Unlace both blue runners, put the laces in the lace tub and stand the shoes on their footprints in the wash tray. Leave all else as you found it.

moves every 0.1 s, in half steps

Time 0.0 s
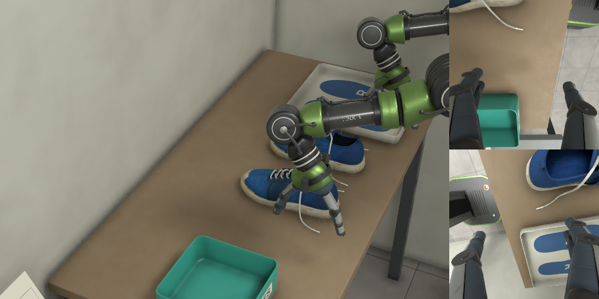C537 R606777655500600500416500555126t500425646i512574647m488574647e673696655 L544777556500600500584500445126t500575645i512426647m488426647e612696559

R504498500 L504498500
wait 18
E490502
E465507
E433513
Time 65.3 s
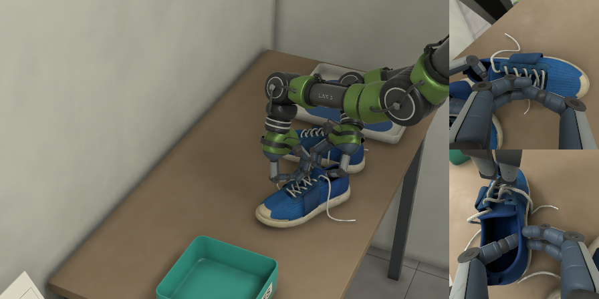C537 R557794615442575467452501587001t500490628i512506629m488509630e652708628 L542786599541591490418532452000t500505626i512502629m488498631e591699556

L498496501
Rt500516489m500487492
hold
hold
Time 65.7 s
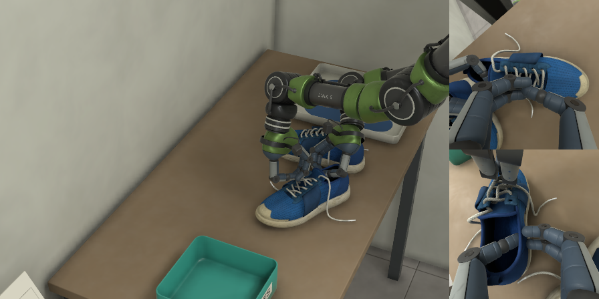C537 R557794615442575467452501587001t500490628i512506629m488509630e652708628 L542785600541591491418532452000t500505626i512502629m488498631e591699556

hold
hold
hold
hold
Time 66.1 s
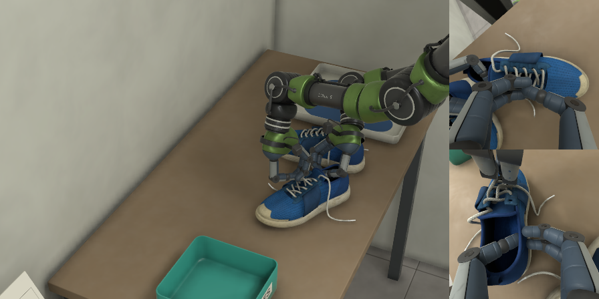C537 R557794615442575467452501587001t500490628i512506629m488509630e652708628 L542785600541591491418532452000t500505626i512502629m488498631e591699556

hold
hold
hold
Lt500489492i500509494m500513491
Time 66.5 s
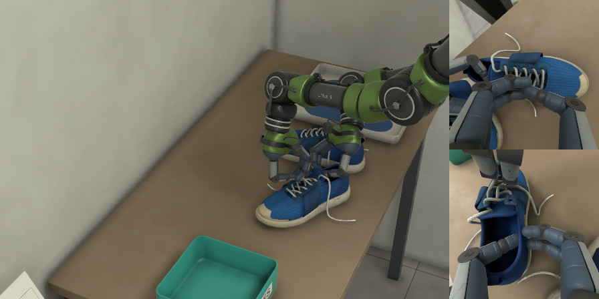C537 R557794615442575467452501587001t500490628i512506629m488509630e652708628 L542785600541591491418532452000t500505626i512502629m488498631e591699556

Lt500497496i500500497m500503495
Lt500511501i500489500m500489499
Lt500520503i500477502m500482500
Li500480502m500478502
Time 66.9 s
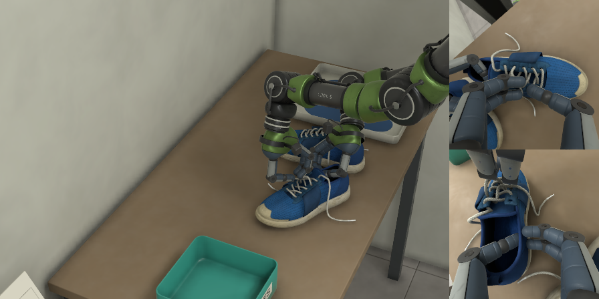C537 R557794615442575467452501587001t500490628i512506629m488509630e652708628 L542785600541591491418532452003t500512627i512494629m488491629e591699556

Lt500514503i500482502
Lt500506501m500491500
Li500494500
hold
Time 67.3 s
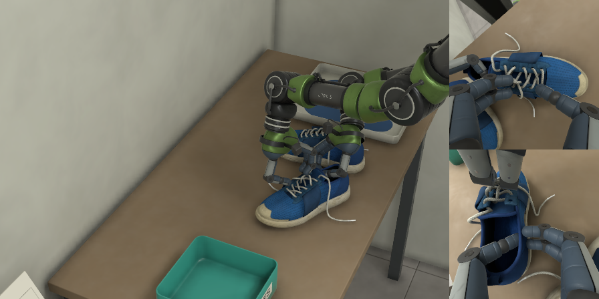C537 R557794615442575467452501587001t500490628i512506629m488509630e652708628 L542785600541591491418532452033t500526630i512476631m488476631e591699556

L502500499
hold
L504500500
L507496501
L506484504
L505470506503498501500
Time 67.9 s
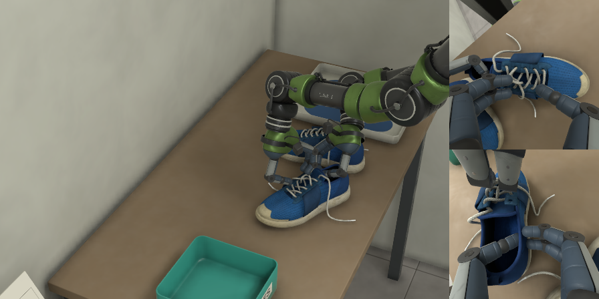C537 R557794615442575467452501587001t500490628i512506629m488509630e652708628 L543785600541591491418532452034t500526630i512475631m488475630e591699556

L500460504507496501500
L496458500515494500500
L494466492525490497500
L495474485533488496500
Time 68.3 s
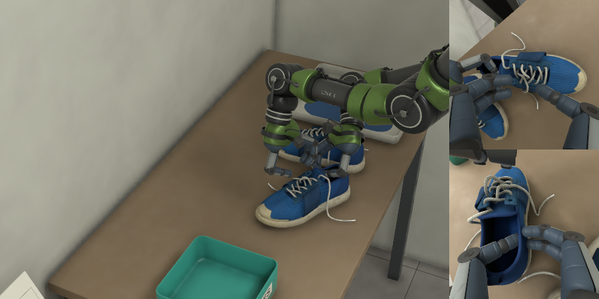C537 R557794615442574467452501587001t500490628i512506629m488509630e652708628 L542779601541591498420535452034t500526630i512475631m488475630e594702552

L496480482539486498500
L498484481539486498500
L500488485528488498500
hold
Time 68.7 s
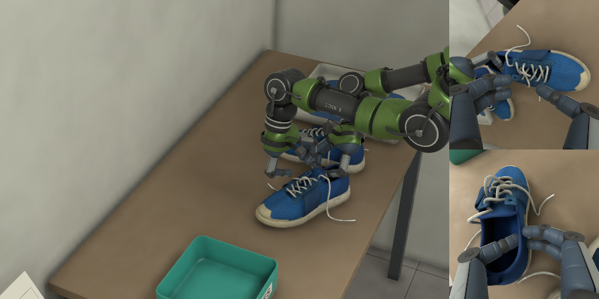C537 R557794615442575467452501587001t500490628i512506629m488509630e652708628 L542776599542589517423545454034t500526630i512475631m488475630e599706543

hold
hold
hold
L505504498492490501500t500495500i500505500m500505500
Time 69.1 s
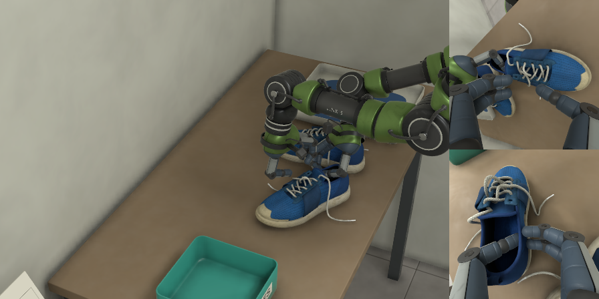C537 R557794615442575467452501587001t500490628i512506629m488509630e652708628 L542775598542588522424547454034t500526630i512475631m488475630e599706542

L511508495482478504500i500510500m500510500
L517512494475470503500t500495500i500505500m500505500
L519514494473466503500t500495500i500505500m500505500
L519514494473466503500t500495500i500503500m500503500
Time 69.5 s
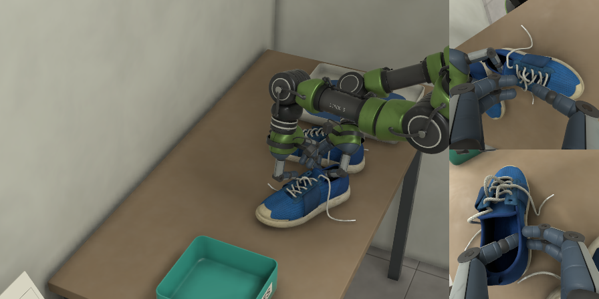C537 R557794615442575467452501587001t500490628i512506629m488509630e652708628 L544778597537591517432539437020t500520630i512482631m488482631e600706543

L517516494474468505500t500496498i500504499m500503499
L516522497479474503500t500497500i500502500m500502500
L515528500486482502500t500495497i500504498m500504498
L516534502t500501500i500500501m500500501
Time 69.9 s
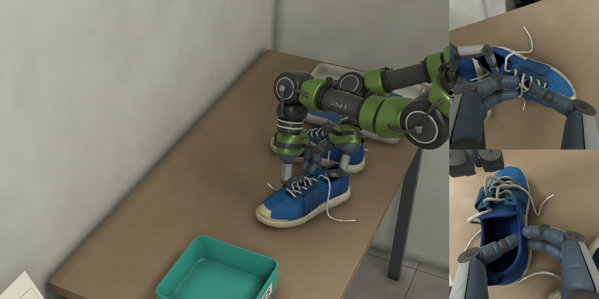C537 R557794615442575467452501587001t500490628i512506629m488509630e652708628 L546781597534594512441530425012t500515628i512486630m488486630e599705545

L517534503t500501501m500500501
L512526501t500502502i500499501m500499501
hold
hold
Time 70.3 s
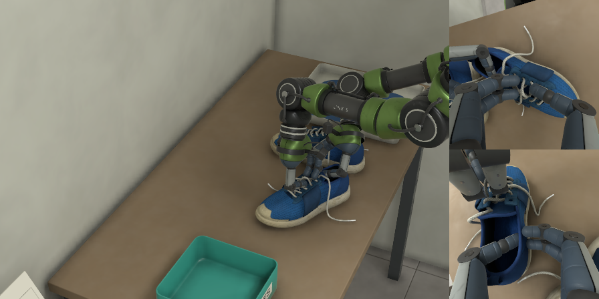C537 R557794615442575467452501587001t500490628i512506629m488509630e652708628 L548785597533594511442530424014t500517630i512485631m488485631e600705546

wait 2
Lt500496500i500504500m500504500
Lt500495500i500505500m500505500
Lt500495500i500505500m500505500
Lt500495500i500505500m500505500
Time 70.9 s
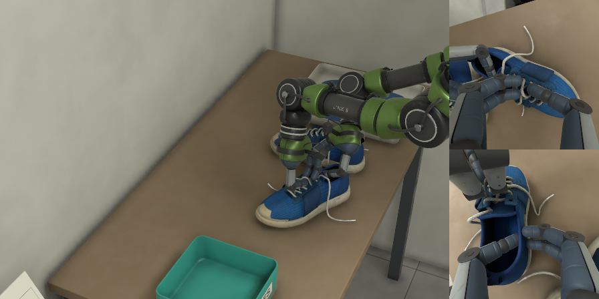C537 R557794615442575467452501587001t500490628i512506629m488509630e652708628 L548785597533594511442530424008t500513630i512488631m488488631e600705546

Lt500495500i500505500m500505500
Lt500495500i500505500m500505500
Lt500495500i500505500m500505500
Lt500495500i500505500m500505500
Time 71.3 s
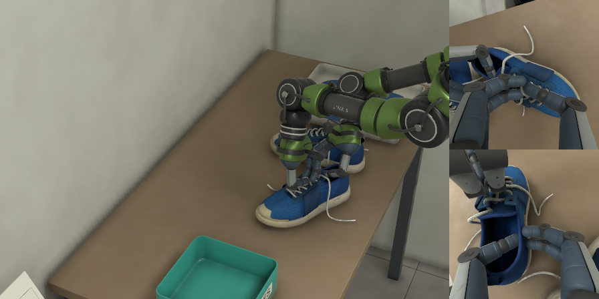C537 R557794615442575467452501587001t500490628i512506629m488509630e652708628 L548785597533594511442530424000t500507630i512494631m488493631e600705546

Lt500494500i500505500m500506500
Lt500498498i500501499m500502498
Lt500491494i500506496m500508495
Lt500485488i500511492m500513491
Lt500482486i500514491m500516490
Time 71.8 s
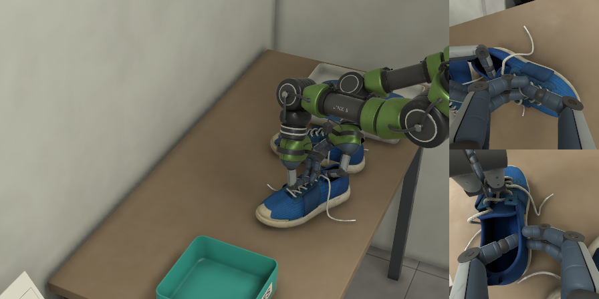C537 R557794615442575467452501587001t500490628i512506629m488509630e652708628 L548785597533594511442530424000t500503629i512499630m488496631e600705546

L500496500
L498494501
L492490501
L486490504
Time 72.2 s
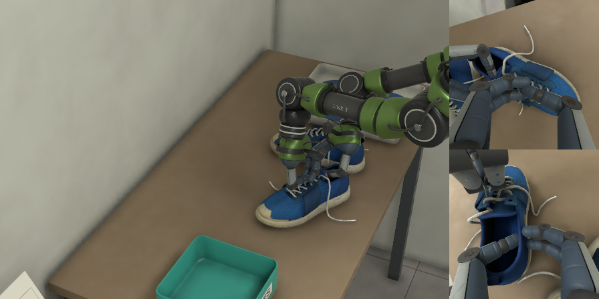C537 R557794615442575467452501587001t500490628i512506629m488509630e652708628 L548785597533594511442530424000t500502628i512500629m488497630e599705546

L482490508
L475490513
L469492518
L467494519
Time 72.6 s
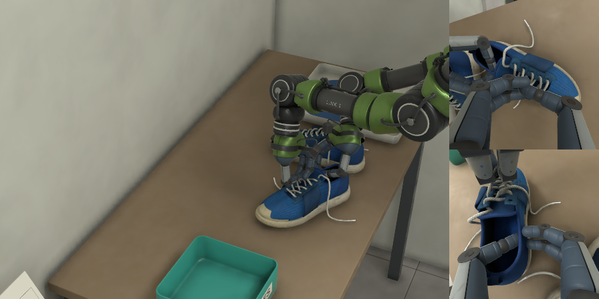C537 R557794615442575467452501587001t500490628i512506629m488509630e652708628 L544784599534593511442530424000t500502628i512500629m488497631e596703549

L472494515
hold
hold
hold
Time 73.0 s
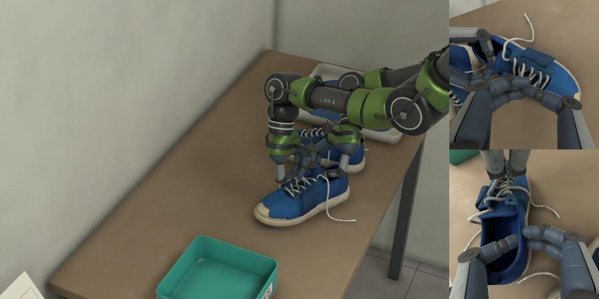C537 R556794615442575468452501588001t500490628i512506629m488509630e652708628 L542784601534593511442530424000t500502628i512500629m488496631e593701551

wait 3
Li500510493
Lt500495494i500502497m500506494
Lt500511499i500489500m500490498
Lt500518501i500477502m500483500
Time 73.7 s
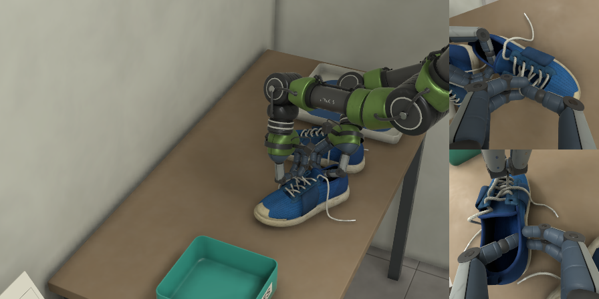C537 R556794615442575468452501588001t500490628i512506629m488509630e652708628 L541784601534594511442530424000t500504627i512497629m488495631e593701552

L498496501t500523502i500479502m500484499
Lt500519502i500483502m500483500
Lt500510501i500492500m500490500
Lm500495501
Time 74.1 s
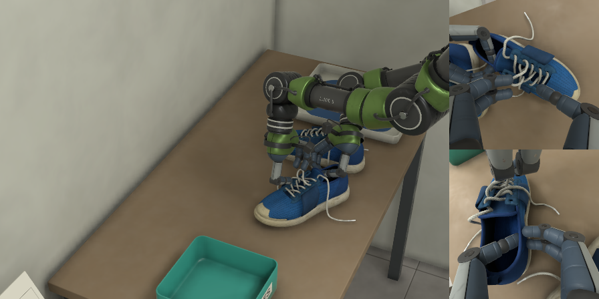C537 R556794615442575468452501588001t500490628i512506629m488509630e652708628 L541783601533594511442530424034t500527629i512476631m488475630e593701552

Lt500499500
L504500500t500499500
L505496502
L506486504
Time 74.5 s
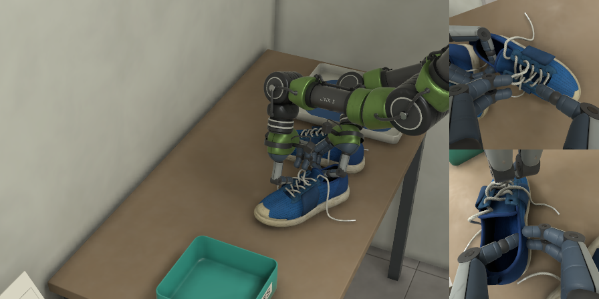C537 R556794615442575468452501588001t500490628i512506629m488509630e652708628 L541783601533594511442530424034t500526629i512475631m488475631e593701552

L503472507
L500462504504504498500
L497460499508510499500
L497470493514520498500
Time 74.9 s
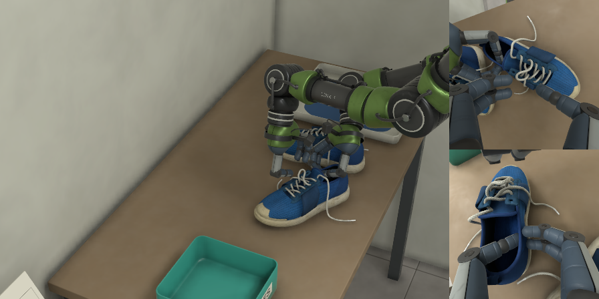C537 R556794615442575468452501588001t500490628i512506629m488509630e652708628 L541778602534593512440532427034t500526629i512475631m488475631e594702551

L497480488519528498500
L499488487522532499500
L500494485523534498500
L500494485525534497500
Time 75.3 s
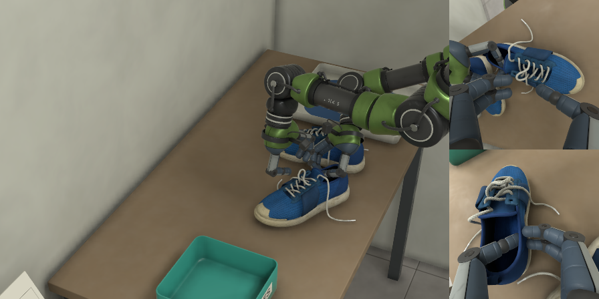C537 R556794615442575468452501588001t500490628i512506629m488509630e652708628 L541776600538591517429540442034t500526629i512475631m488475631e597704546

L502496484525534497500
L500496489519524498500
L501498493511514500500
hold
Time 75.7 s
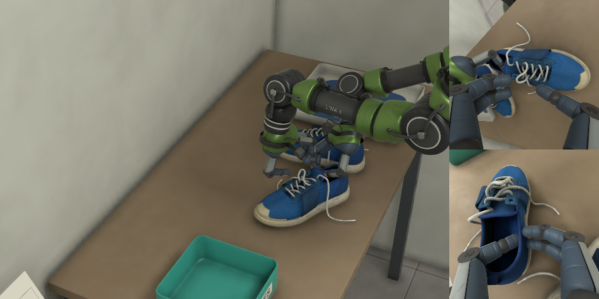C537 R556794615442575468452501588001t500490628i512506629m488509630e651708628 L541775599541589521423546456034t500526629i512475631m488475631e599706542

hold
hold
hold
L509512496487506506500t500492500i500508500m500509500
L516522493476512511500t500496499i500501499m500502499
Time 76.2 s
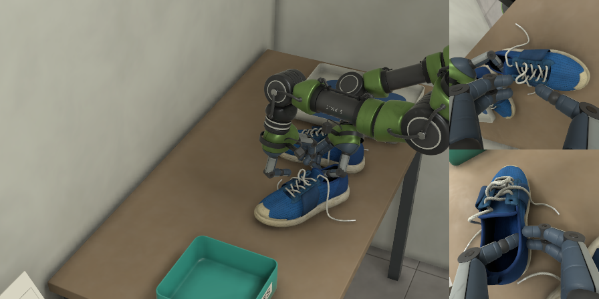C537 R556794615442575468452501588001t500490628i512506629m488509630e651708628 L541776598541589519422545456032t500525629i512476631m488476631e599706542

L525532491466516513500t500493497i500506498m500506498
Rt500516490m500486491 L525536491466518513500t500495500i500505500m500506500
L525538491472514510500t500496501i500504501m500505500
L521538493480510509500t500497502i500504501m500504501
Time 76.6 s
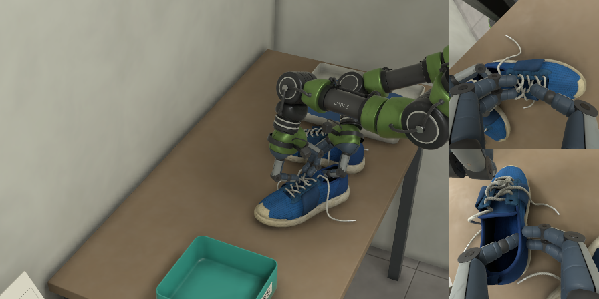C537 R556794615442575467452501588001t500490628i512506629m488509630e651708628 L545782596535594498415531457017t500517629i512482630m488484631e600705545

L519540494t500497501i500505500m500504500
L517538494t500496498i500504499m500504499
L512528497t500489493i500508496m500509496
L507516497t500498499i500501500m500502500
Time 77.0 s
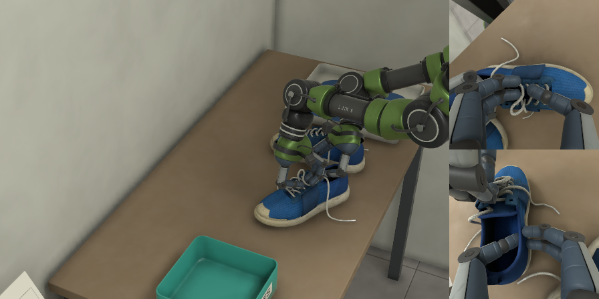C537 R556794615442575468452501588001t500490628i512506629m488509630e651708628 L547788596533594495414528457004t500510626i512488629m488490629e601705546

Lt500495498i500504499m500504499
L502502499t500505504i500498502m500496502
Lm500496502
Lm500495503
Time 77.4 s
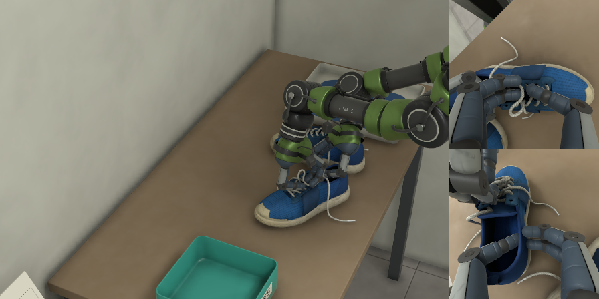C537 R556794615442575467452501588001t500490628i512506629m488509630e651708628 L547788596533594495414528457007t500513629i512488630m488489629e601705546

Lm500495503
hold
Lt500495500i500504500m500503501
hold
Lt500495500i500505500m500504500
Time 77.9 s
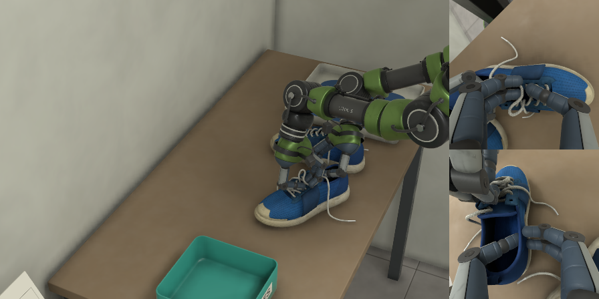C537 R556794615442575467452501588001t500490628i512506629m488509630e651708628 L547788596533594495414528457004t500511629i512489630m488490631e601705546

Lt500495500i500505500m500505500
Lt500495500i500505500m500505500
Lt500495500i500505500m500505500
Lt500495500i500505501m500506500
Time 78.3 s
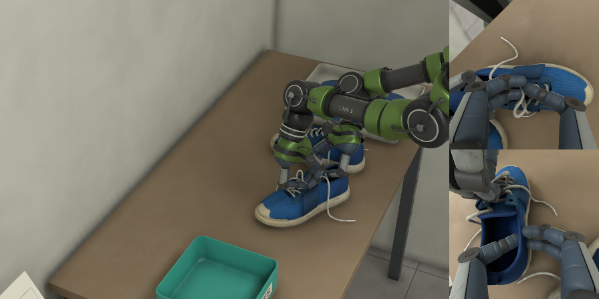C537 R557794615442575467451501587001t500490628i512506629m488509630e651708628 L547788596533594495414528457000t500507630i512495630m488493632e601705546

Lt500499499i500505500m500506499
Lt500498499i500501500m500502499
Lt500491494i500505496m500507495
Lt500485489i500509493m500511492
Lt500481486i500512491m500514490
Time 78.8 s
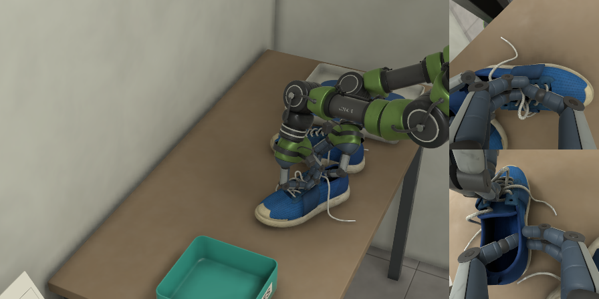C537 R557794615442575467451501587001t500490628i512506629m488509630e651708628 L547788595533594495414528457000t500505629i512498630m488496631e601705546

Lt500483487
hold
Lt500485488i500509494
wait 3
L503498501
L500494500
L498490501
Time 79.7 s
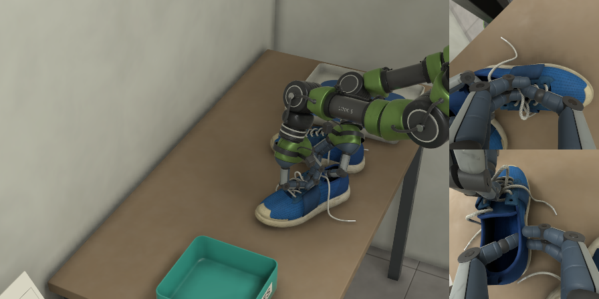C537 R557794615442575467451501587001t500490628i512506629m488509630e652708628 L547788595533594495414528457000t500504628i512500629m488496630e601705546

L496482500
L493472499
L487464499
Rt500516489i500490495m500487493 L479456503
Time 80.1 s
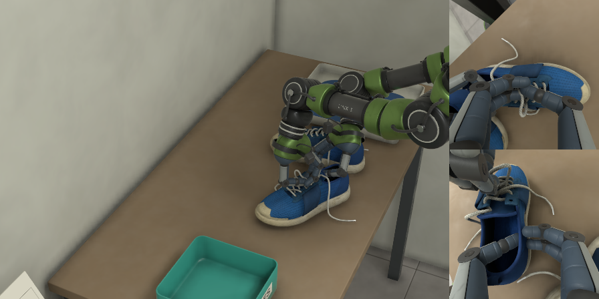C537 R557794615442574467451501587001t500490628i512506629m488509630e652708628 L546785595533594495414528457000t500502627i512500629m488497630e601705546

L470450507t500487490i500510494
L463450515
L453450528
L451454533
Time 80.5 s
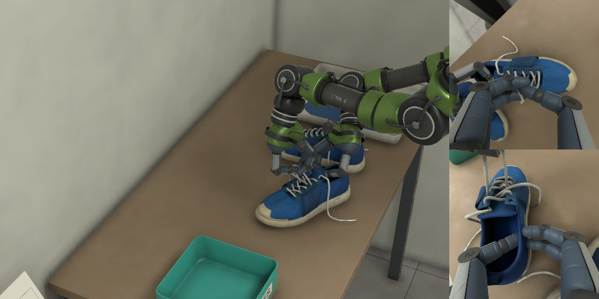C537 R557794615442575467451501587001t500490628i512506629m488509630e652708628 L541778597533594495414528457000t500502627i512500629m488497630e598704548

L460466529m500512492
Lt500487490
L486484508501500502500m500514489
Lt500487490i500511494
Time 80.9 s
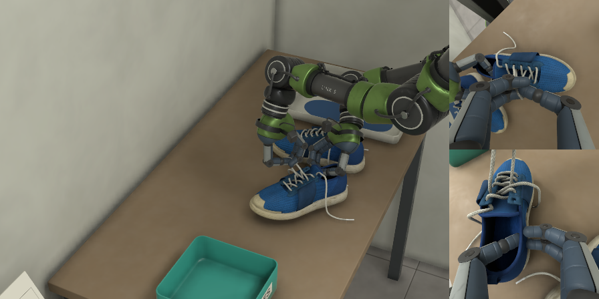C537 R556794615441574468452500588001t500490628i512508628m488509630e652708628 L537775601534594494414528457000t500500627i512500629m488496633e594702552

Li500511493
Lm500515488
Lm500515489
Lt500491492i500507495m500511491
L495490502t500506499i500494500m500497497
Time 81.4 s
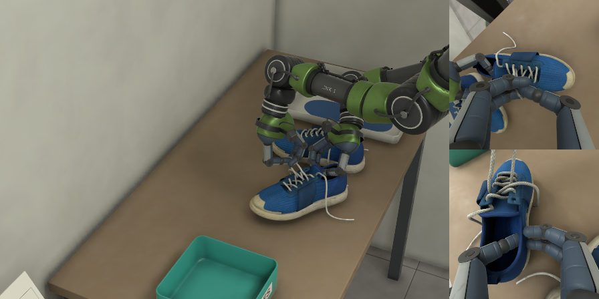C537 R556794615441574468452500588001t500490628i512508628m488509630e652708628 L537775601534594493414528457000t500500627i512499629m488496633e594701552

L498492501t500520502i500483501m500482500
L501494502t500525502i500478501m500484498
L505488502m500483495
L508472507i500488501m500489493
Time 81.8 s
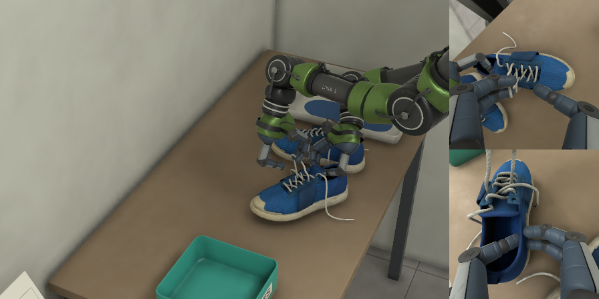C537 R556794615441574468452500588001t500490628i512508628m488509630e652708628 L537775600533594494414527457029t500524629i512479630m488476634e594702552

L507464510508498499500m500492493
L506466508515496495500m500496495
L514496496525494491500m500501500
L518518492534490487500i500499500m500503502
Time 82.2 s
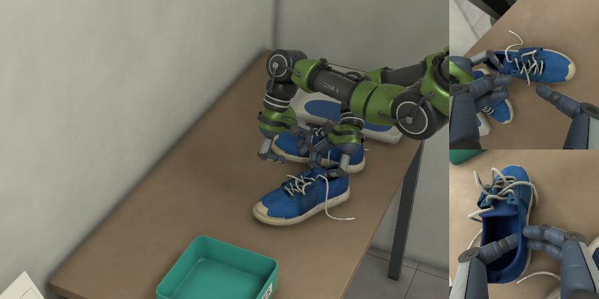C537 R557794615442575467452501588001t500490628i512507629m488509630e652708628 L539771602536593502416533458035t500526629i512476631m488471628e596703550

L517526490533490490500
Lm500503502
hold
hold
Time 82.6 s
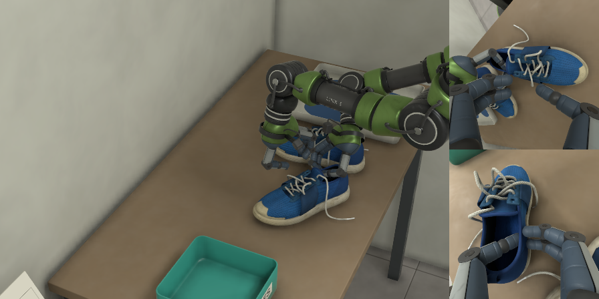C537 R557794615442575467452500588001t500490628i512507629m488509630e652708628 L540773601539591515418541459034t500526629i512475631m488475631e598705544

L502500499502500499500
hold
hold
L505506496496514495500t500495500i500505500m500505500
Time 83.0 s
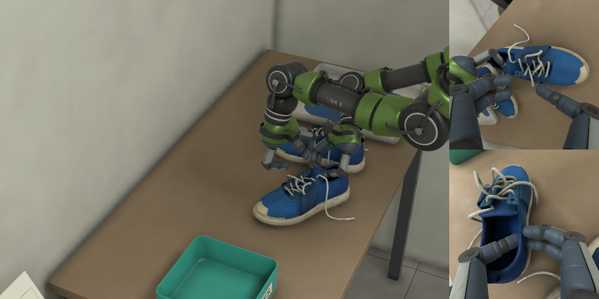C537 R557794615442575467452501588001t500490628i512507629m488509630e652708628 L541773601539591515419542460034t500526629i512475631m488475631e599705544

L509512491490528492500
L513518490485540487500i500505500m500505500
L513518490483544486500t500495500i500505500m500505500
L515520489483544486500t500495500i500505500m500505500
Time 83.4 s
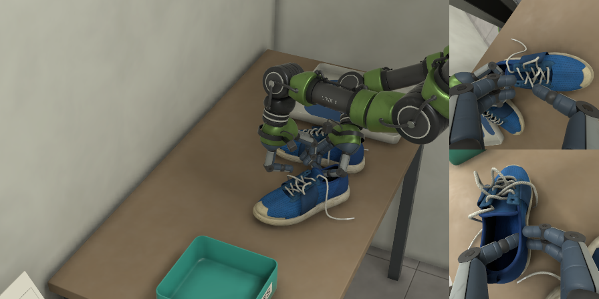C537 R557794615442575467452501588001t500490628i512507629m488509630e652708628 L542776600546589502415544472023t500521629i512480631m488480631e596703547

L515520489483544486500t500496498i500503499m500503499
L514520487483544486500t500498500i500502500m500503500
L514518487485544487500t500495498i500504499m500504499
L517520488485544487500t500501501i500500501m500500501
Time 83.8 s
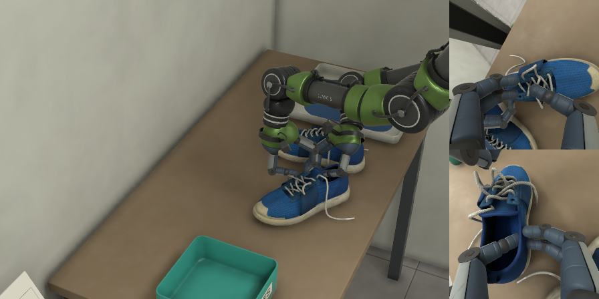C537 R557794615442575467452501588001t500490628i512507629m488509630e652708628 L545779597551584479414550490013t500515628i512485630m488485630e592701552

L517520488485542487500t500496499i500503499m500503499
L518524487487536491500t500502501i500499500m500499500
L519528485490526493500t500501501
L521532484
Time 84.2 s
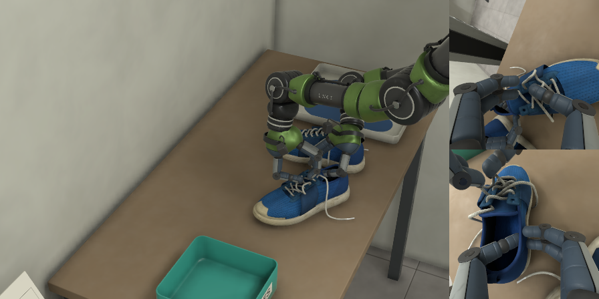C537 R557794615442575467452501588001t500490628i512507629m488509630e652708628 L548783595550579464416554503014t500516629i512485630m488485630e591699556

L520532482i500499501
L516524486499502498500
hold
hold
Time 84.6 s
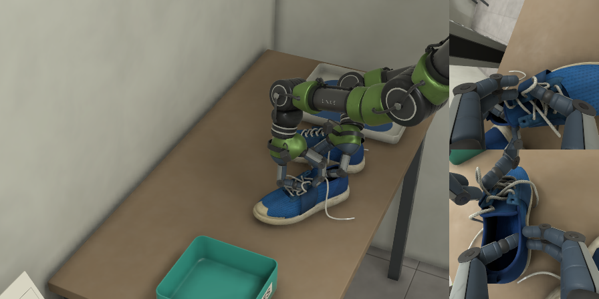C537 R557794615442574468452500587001t500490628i512506629m488509630e652708628 L550787593550578463417555504015t500516629i512484631m488485630e592699556

L504502498
Lt500501501
hold
Lt500496501i500505500m500505501
Lm500505500
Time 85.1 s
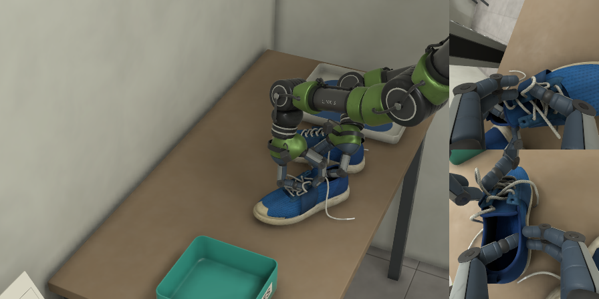C537 R557794615442575467451500587001t500490628i512506629m488509630e652708628 L550787593550578463417555504015t500516629i512484631m488485630e592699556

Lt500495500i500505500m500505500
Lt500495500i500505500m500506500
Lt500495500i500505500m500505500
Lt500495500i500505500m500505500
